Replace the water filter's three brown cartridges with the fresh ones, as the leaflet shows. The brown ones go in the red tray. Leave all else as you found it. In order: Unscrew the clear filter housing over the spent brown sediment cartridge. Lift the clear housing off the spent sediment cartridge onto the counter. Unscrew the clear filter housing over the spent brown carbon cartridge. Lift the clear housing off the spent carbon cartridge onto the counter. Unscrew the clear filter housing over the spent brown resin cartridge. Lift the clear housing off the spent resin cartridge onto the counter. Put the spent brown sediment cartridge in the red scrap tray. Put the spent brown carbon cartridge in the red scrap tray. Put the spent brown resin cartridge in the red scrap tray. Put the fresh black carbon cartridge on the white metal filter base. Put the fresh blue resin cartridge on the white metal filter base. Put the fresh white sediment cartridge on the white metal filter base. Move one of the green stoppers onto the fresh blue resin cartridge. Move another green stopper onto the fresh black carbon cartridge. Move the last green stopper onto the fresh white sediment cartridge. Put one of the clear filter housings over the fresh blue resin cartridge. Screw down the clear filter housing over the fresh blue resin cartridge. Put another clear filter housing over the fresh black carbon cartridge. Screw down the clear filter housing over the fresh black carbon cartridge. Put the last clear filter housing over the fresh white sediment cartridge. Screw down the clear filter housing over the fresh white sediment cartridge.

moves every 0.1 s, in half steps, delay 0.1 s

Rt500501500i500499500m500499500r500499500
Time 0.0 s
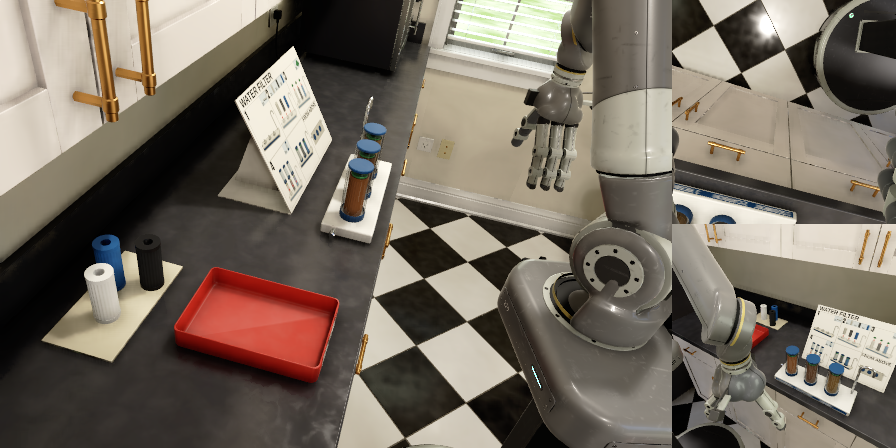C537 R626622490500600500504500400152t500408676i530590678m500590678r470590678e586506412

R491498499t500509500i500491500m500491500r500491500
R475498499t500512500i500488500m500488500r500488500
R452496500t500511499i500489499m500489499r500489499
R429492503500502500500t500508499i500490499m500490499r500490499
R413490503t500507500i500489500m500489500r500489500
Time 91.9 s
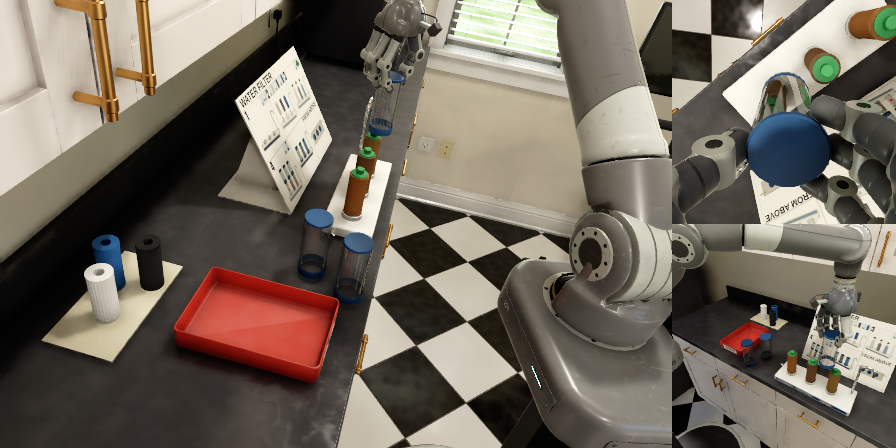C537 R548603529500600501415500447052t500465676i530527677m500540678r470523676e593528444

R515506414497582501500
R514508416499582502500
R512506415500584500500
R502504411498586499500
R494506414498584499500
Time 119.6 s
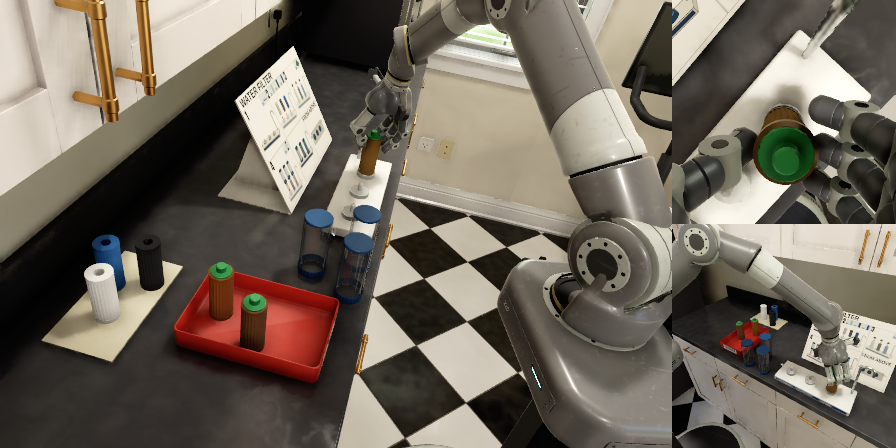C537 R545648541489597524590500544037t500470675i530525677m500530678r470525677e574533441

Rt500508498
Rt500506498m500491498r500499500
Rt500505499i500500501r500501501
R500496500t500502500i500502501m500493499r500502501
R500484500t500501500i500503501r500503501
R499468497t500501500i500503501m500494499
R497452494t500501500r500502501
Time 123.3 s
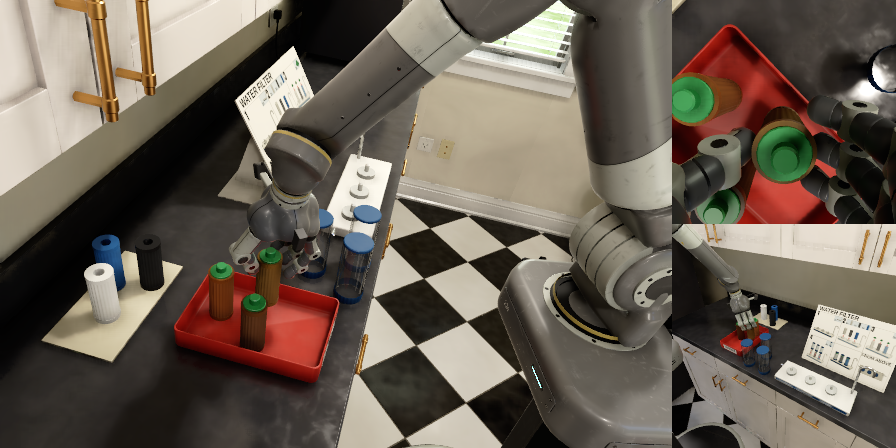C537 R492653414487597523586500550038t500468676i530525677m500530679r470526678e557511371

R502528501e481512505
R502512501t500502499
Ri500501501m500497499r500501500
hold
hold
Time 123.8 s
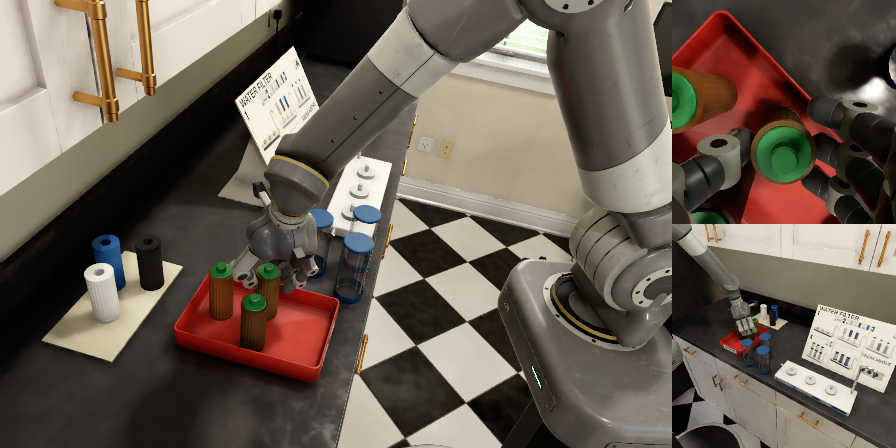C537 R492658414487597522586500550039t500467676i530526678m500529678r470526678e554513371

Rr500500499
R500498500t500501500m500499500r500499500
R500496500t500499500m500501500r500501500
Rt500497500i500502499m500502500r500502500
Rt500496500i500504500m500503500r500504500
R500500500t500495500i500505500m500504500r500505500
Rt500492500i500511500m500508500r500511500
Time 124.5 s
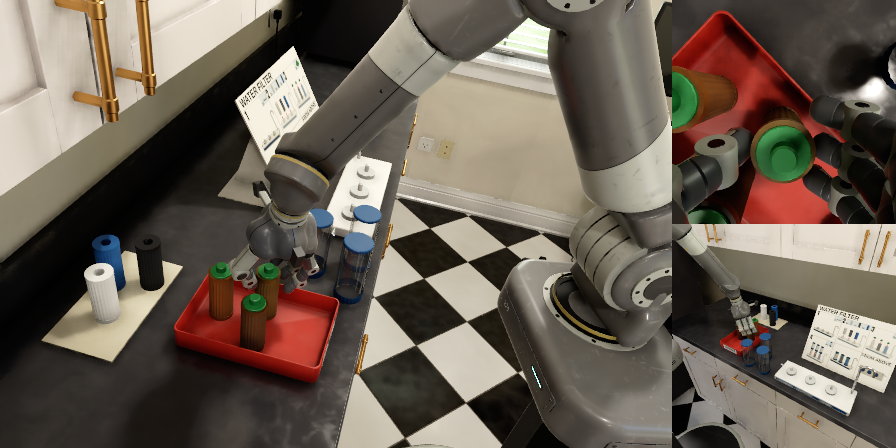C537 R492658414487597522586500550043t500465676i530528678m500531678r470528678e554512371

Rt500495500m500506500
hold
hold
R500490500
R500472500
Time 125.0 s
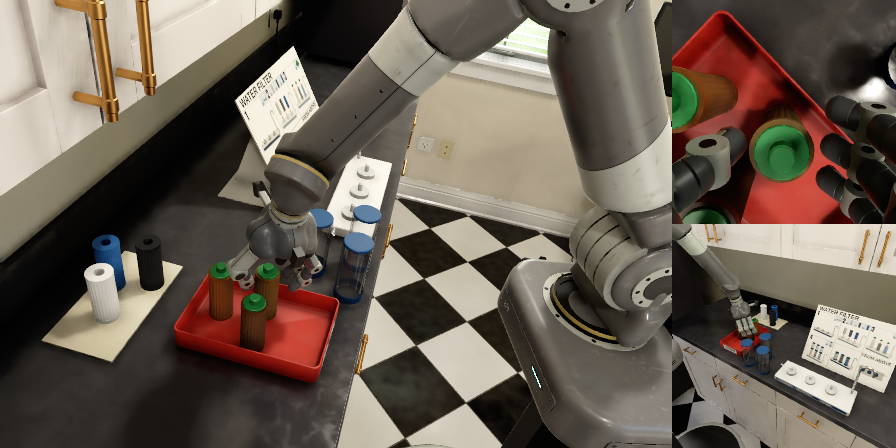C537 R492658414487597522586500550056t500459676i530538678m500538679r470538678e554512371

R500452500500498500500
R500438500502496501500
R482442503503488502500
R457458507503474502500
R432480514505456503500
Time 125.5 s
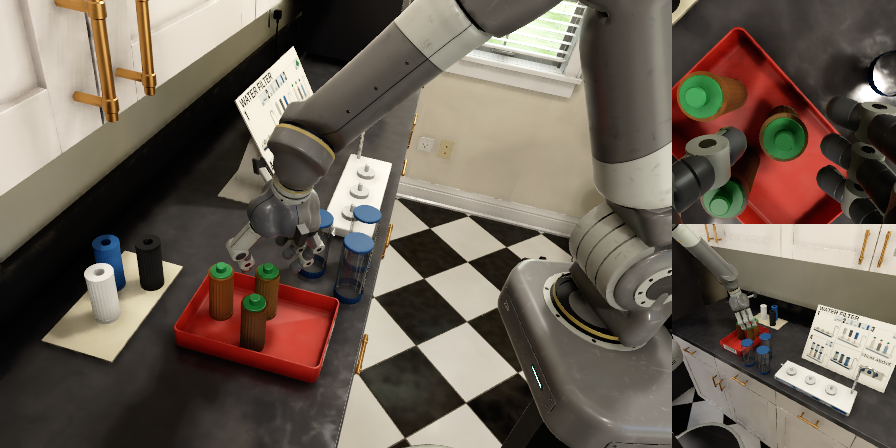C537 R491645415485596523584501554056t500459676i530539678m500538679r470539678e563507371

R416496518506438506500
R416502518505434507500
R428502516504438509500
R436502514503442511500
R439502514502444513500
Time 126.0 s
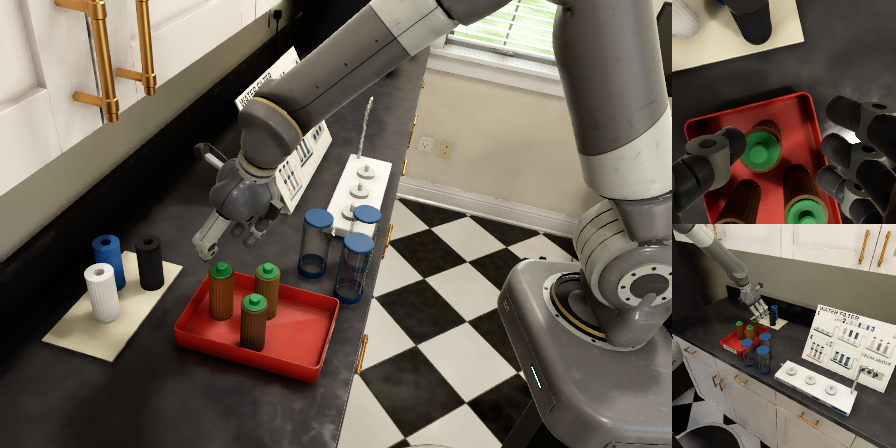C537 R469643419470594515544500590056t500459676i530539678m500538679r470539678e559510384

R439504514502446517500
R441504515500448521500e503530596
R441504515499448522500e502538598
R436506514498450524500e503550608
R430506517495452525500e504568622
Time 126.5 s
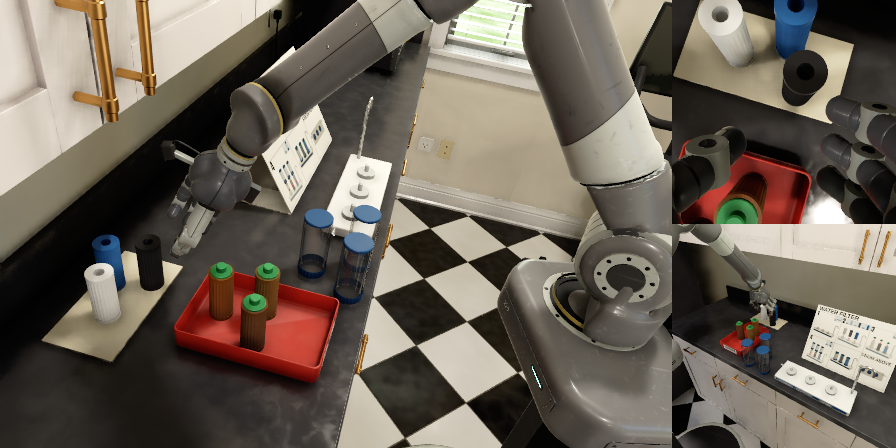C537 R452643422453588497494500600056t500459676i530539678m500538679r470539678e557518407

R433504519494458522500e503578615
R449502517493470517500e500566581
R466500508494482510500e496546546
R483500502e498524524
hold
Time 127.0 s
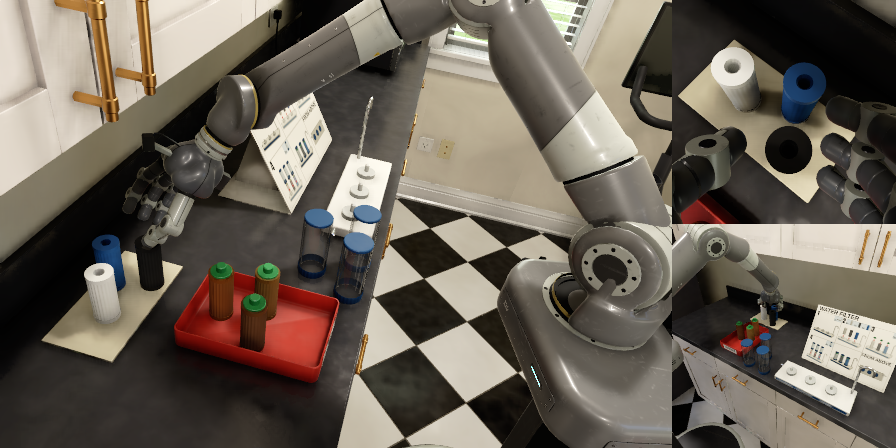C537 R437644425444580476461500592056t500459676i530539678m500538679r470539678e556534429

hold
hold
hold
hold
R499500497
hold
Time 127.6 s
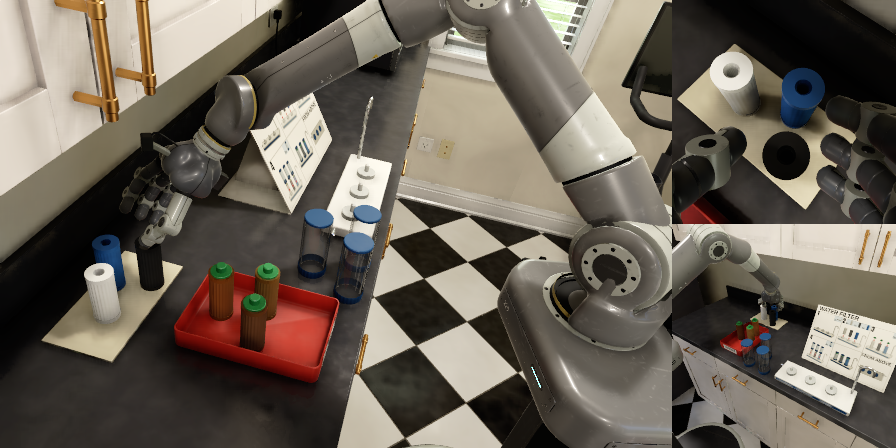C537 R436644425444579476461500592056t500459676i530539678m500538679r470539678e556535430

R499502497
hold
hold
R504512505
R504528509500498500500
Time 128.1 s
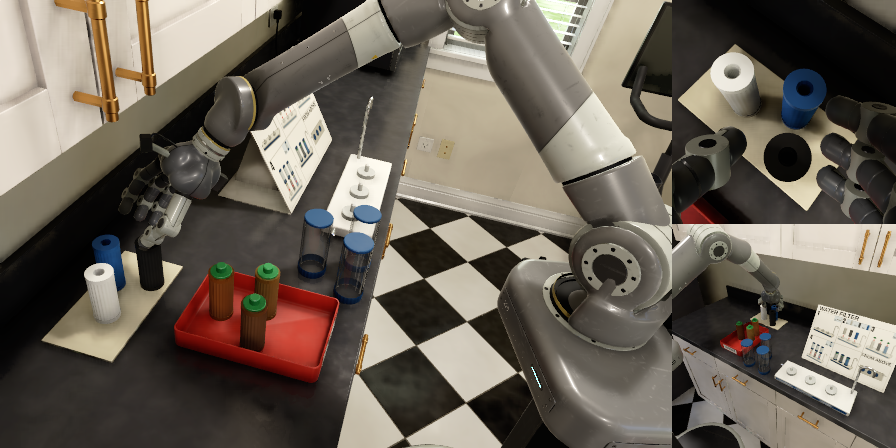C537 R436644425443579476461500592056t500459676i530539678m500538679r470539678e556535430

R502544508
R501554503
R500546500
R500530500
R500514500
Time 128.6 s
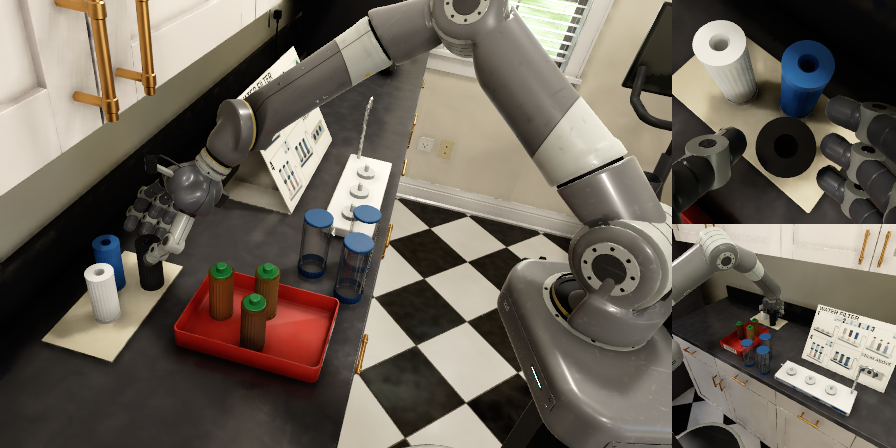C537 R436656426444579475460500592056t500459676i530539678m500538679r470539678e554542435

hold
hold
Rt500505499i500496500m500495499r500496500
Rt500511499i500489500m500494499r500489500
Rt500505500
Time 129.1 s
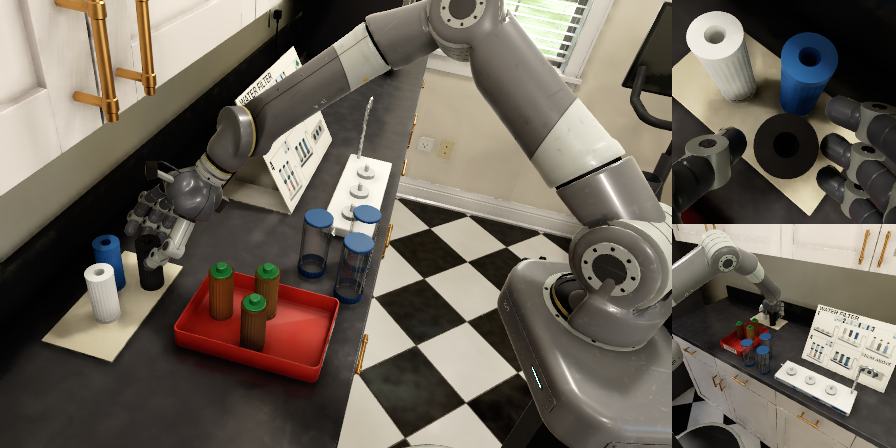C537 R436658426444579475460500592052t500461676i530537678m500537678r470537678e553543435

Rt500505500i500495500m500495500r500495500
Rt500504500i500497500m500496500r500497500
Rt500504500m500496500
Rt500501500i500499500m500500501r500499500
Rt500505498i500497499m500497499r500497499
